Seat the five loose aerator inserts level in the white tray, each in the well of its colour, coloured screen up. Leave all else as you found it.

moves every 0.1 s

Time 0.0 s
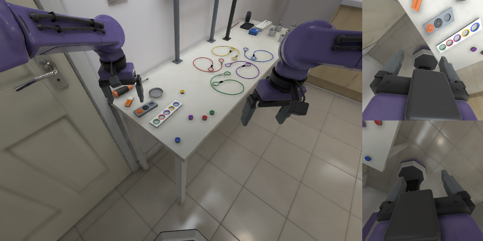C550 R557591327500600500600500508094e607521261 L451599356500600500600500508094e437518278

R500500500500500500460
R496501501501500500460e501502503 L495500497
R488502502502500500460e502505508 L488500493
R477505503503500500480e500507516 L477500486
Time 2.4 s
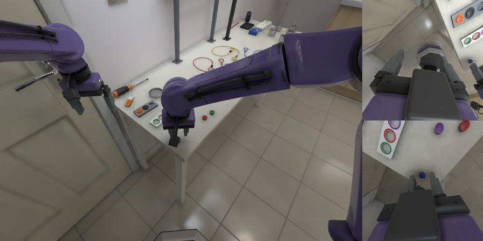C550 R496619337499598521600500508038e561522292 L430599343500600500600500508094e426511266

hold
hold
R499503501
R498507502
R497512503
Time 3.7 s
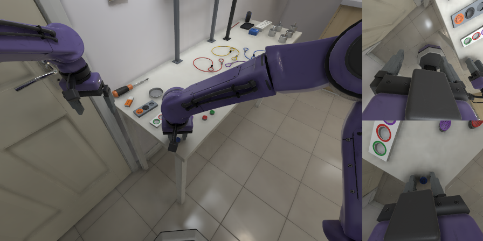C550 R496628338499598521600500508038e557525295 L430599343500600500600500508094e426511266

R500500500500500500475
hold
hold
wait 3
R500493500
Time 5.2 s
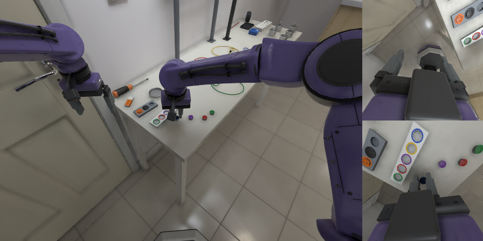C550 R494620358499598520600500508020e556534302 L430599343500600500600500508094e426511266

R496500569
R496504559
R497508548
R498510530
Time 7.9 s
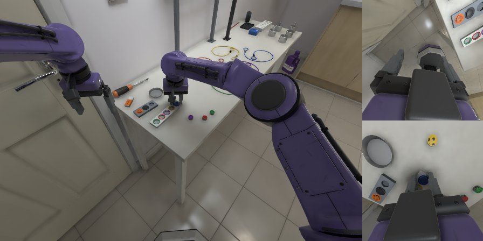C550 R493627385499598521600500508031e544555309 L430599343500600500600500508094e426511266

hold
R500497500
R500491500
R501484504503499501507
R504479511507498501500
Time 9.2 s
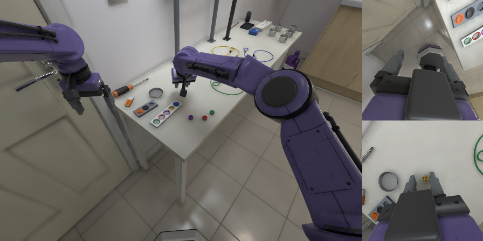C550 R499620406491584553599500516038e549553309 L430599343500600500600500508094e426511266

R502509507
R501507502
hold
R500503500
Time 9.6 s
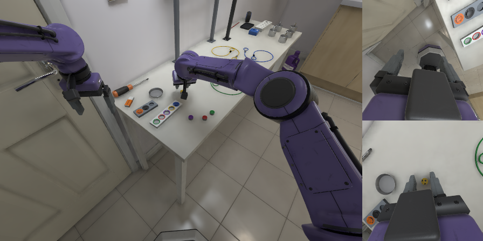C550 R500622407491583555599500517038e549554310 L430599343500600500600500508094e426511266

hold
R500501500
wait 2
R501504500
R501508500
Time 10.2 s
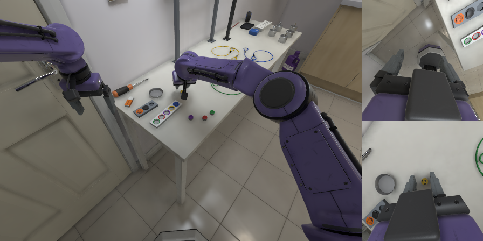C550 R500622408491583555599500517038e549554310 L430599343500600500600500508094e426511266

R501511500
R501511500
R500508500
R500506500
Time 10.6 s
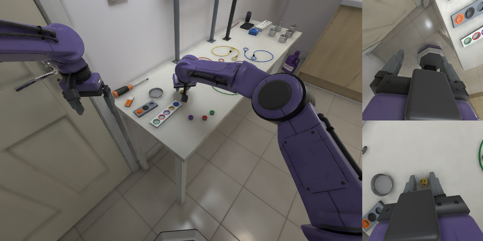C550 R500626408491583555599500516038e549555310 L430599343500600500600500508094e426511266

hold
hold
hold
R500500499500500500475
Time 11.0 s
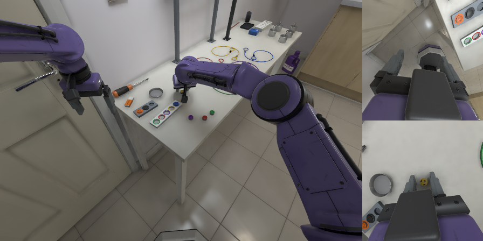C550 R500627408491583555599500517038e549556310 L430599343500600500600500508094e426511266

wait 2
R501500500
hold
R500500500500500500504
R500500500
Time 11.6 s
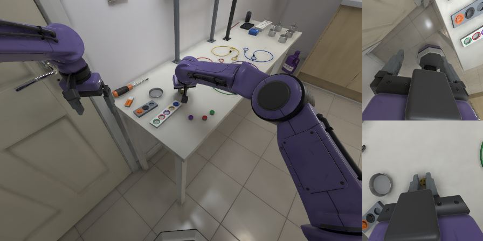C550 R500627408491583555599500516020e549556310 L430599343500600500600500508094e426511266

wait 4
R500493500
R499486498
R496480490500502500500e504484496
R491479479500505500500
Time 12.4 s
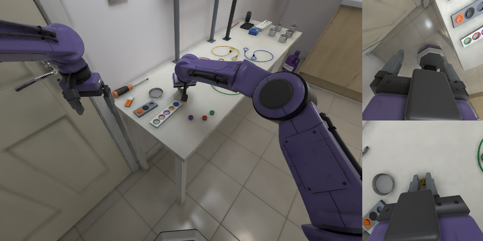C550 R500623407491583555599500516020e549553310 L430599343500600500600500508094e426511266

R485481463500507500500
R480485451499508500500
R479492444499509500500
R479497444499509500500
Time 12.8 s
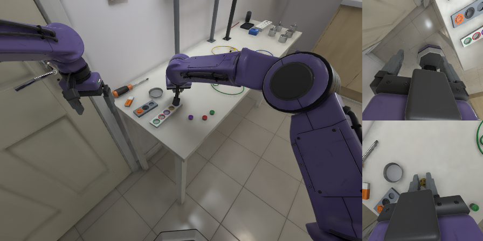C550 R494618394495583556600501508020e547540304 L430599343500600500600500508094e426511266

R483504451499509499500e479472478
R487508461499508499500e481482483
R491511475
R495512487
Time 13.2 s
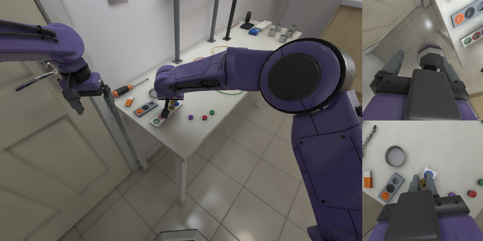C550 R489619381500583556600500500020e541533298 L430599344500600500600500508094e426511267

R499509495
R500506498
R500503499
hold
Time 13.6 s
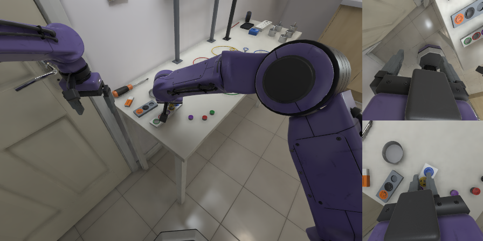C550 R489622379501583556600500499020e540533298 L430599343500600500600500508094e426511266

hold
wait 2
R500501500
R500502500
R499504500
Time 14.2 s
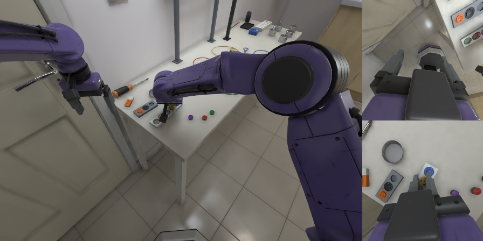C550 R489623379501583556600500499020e540534298 L430599343500600500600500508094e426511266

R499505500
R500505500
R500505500
R500505500
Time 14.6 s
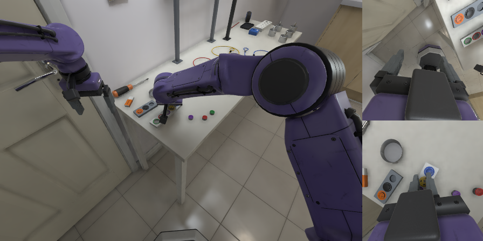C550 R488624379501583556600500499020e539534298 L430599343500600500600500508094e426511266

R500506500
R500505500
hold
hold
hold
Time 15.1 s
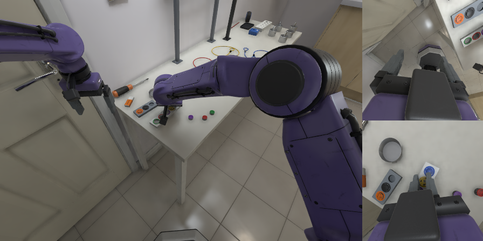C550 R488625379501583556600500499020e538535298 L430599344500600500600500508094e426511266

hold
R500501500500500500511
hold
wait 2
R500499500
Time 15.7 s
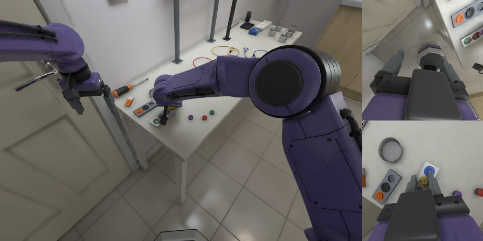C550 R488626379501583556600500499031e538535298 L430599343500600500600500508094e426511266

R500493500
R501487499499500500507
R505483496495500500500
R511483492489500500500
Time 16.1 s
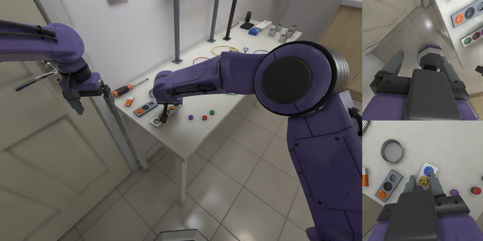C550 R489622378501584554600500499038e540534298 L430599344500600500600500508094e426511266

R519485486484500501500
R526489481481500501500
R531493477479500501500e541500508
R533496475478500500500e540503507
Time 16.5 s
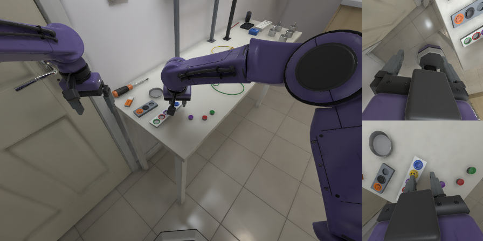C550 R497619373500593536600500499038e550532300 L430599343500600500600500508094e426511266

R532500475478499500500
R531503476478499500500
R527507479480500500500
R521510484483500500500
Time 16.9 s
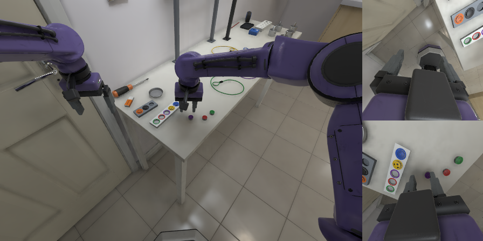C550 R505619366500599517600500499038e561534302 L430599343500600500600500508094e426511266

R513511490489500500500
R507512494
R503509498
R501506499
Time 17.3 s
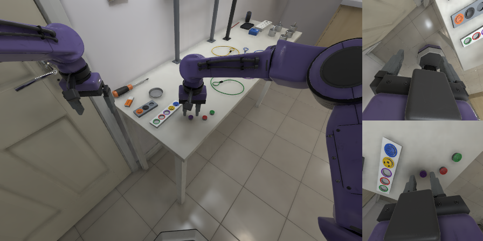C550 R509623364500600507600500499038e563537303 L430599343500600500600500508094e426511266

hold
hold
hold
hold
R500505500
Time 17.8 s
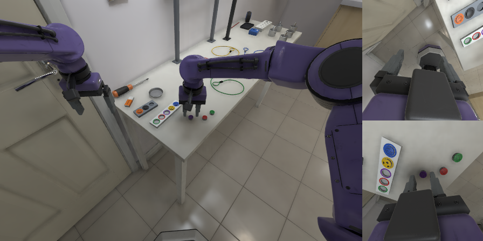C550 R509624364500600507600500499038e563537304 L430599343500600500600500508094e426511266

R501509500
R501512500
R501511500
R501509500
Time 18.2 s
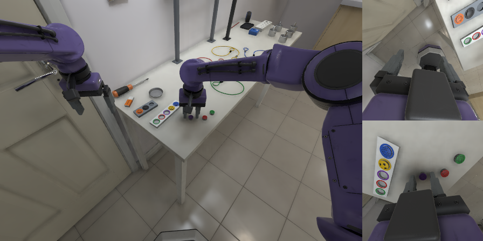C550 R509627364500600507600500499038e562538304 L430599343500600500600500508094e426511266

hold
R500503500
hold
hold
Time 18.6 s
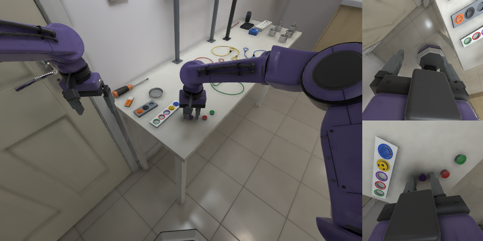C550 R509628364500600507600500499038e562539305 L430599343500600500600500508094e426511266

R500500500500500500475
hold
hold
hold
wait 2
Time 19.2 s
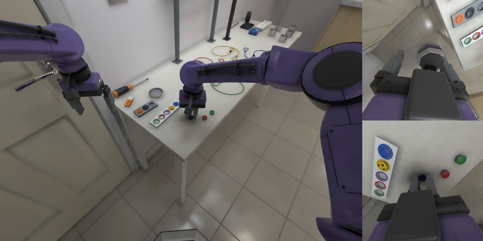C550 R509628364500600507600500499020e562539305 L430599343500600500600500508094e426511266

R500494500500500500504
R499487500500501500500
R491481502500504500500e496496498
R482479504500507500500
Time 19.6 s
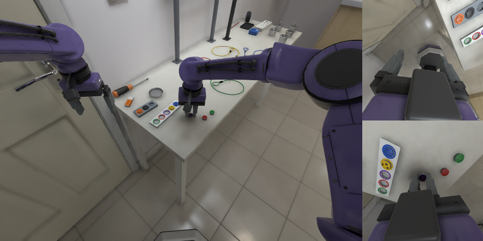C550 R508624364500600507600500497020e562538304 L430599344500600500600500508094e426511266

R468482508500510500500
R457486511500512500500
R450492512500513500500
R449496512500513500500
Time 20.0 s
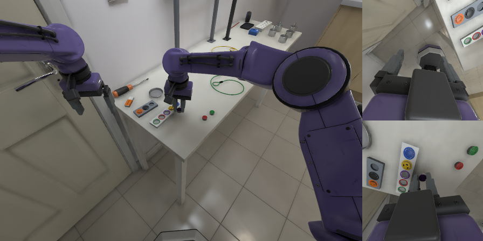C550 R497620367501600506599500486020e551540305 L430599343500600500600500508094e426511266

R455502510501512500500
R464507507501510501500
R477510504501507501500
R489511502
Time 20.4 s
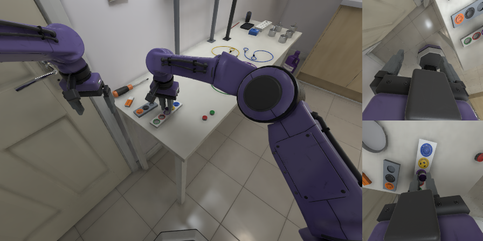C550 R485622369502600507597500474020e538548305 L430599343500600500600500508094e426511266

R496508501
R499506501
hold
R500501500
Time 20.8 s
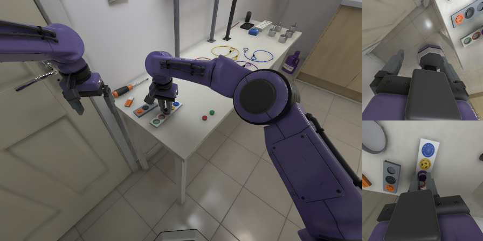C550 R484624370502600507596500473020e537549305 L430599343500600500600500508094e426511266

hold
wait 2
R500501500
R500502500
R500504501
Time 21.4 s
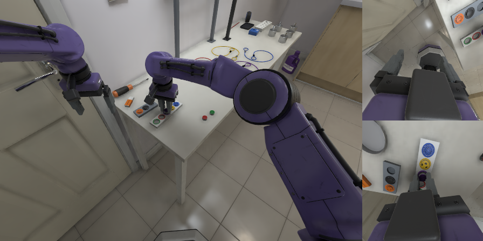C550 R484624370502600507596500473020e537549305 L430599343500600500600500508094e426511266

R500505501
R500506500
R500506500
R500505500
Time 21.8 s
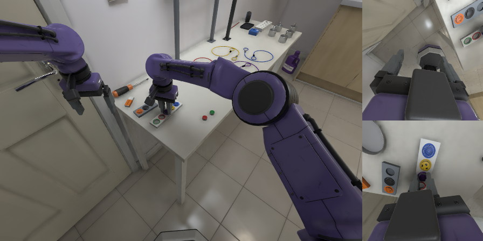C550 R484626370501600507596500473020e537550305 L430599343500600500600500508094e426511266

R501505500
R501504500
hold
hold
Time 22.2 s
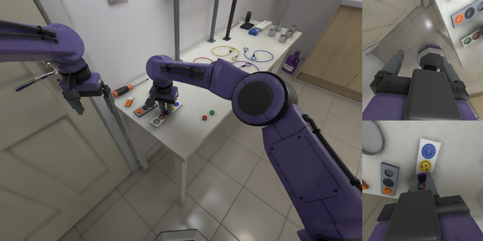C550 R484627370502600507596500473020e537551306 L430599343500600500600500508094e426511266

hold
R500501500500500500511
hold
hold
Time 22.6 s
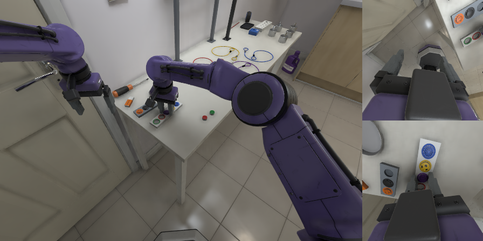C550 R484628370502600507596500473031e537551306 L430599343500600500600500508094e426511266

hold
R500496500
R500490500e503499501
R506484499500500500507
R516481497499500500500
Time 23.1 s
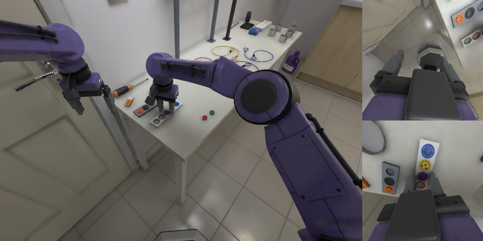C550 R485624370502600507596500473038e538550306 L430599343500600500600500508094e426511266

R531482494
R545485492
R556490490498500500500
R561493489
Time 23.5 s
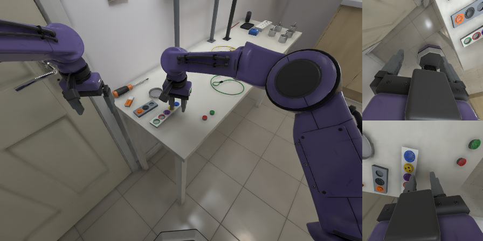C550 R498620368501600506596500473038e549541305 L430599344500600500600500508094e426511266

R562497488e553478492
R561500488498500500500
R555503489
R546507491498500500500
